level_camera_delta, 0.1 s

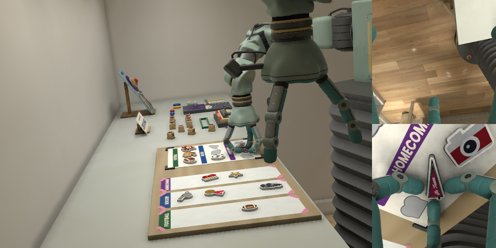R 141 418 1372, 0 100 0, 99 0 12, 28, tips 0 -22 132, 20 11 132, -19 11 132. L 150 194 679, 0 100 0, -33 0 95, 142, tips 0 82 147, 71 -41 147, -71 -41 147. Base. Camera 1251, -3 22 98, 99 11 0

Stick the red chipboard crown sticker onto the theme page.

R500498500500500500501t500500500i500500500m499501500 L500500500500500500500 B500500500
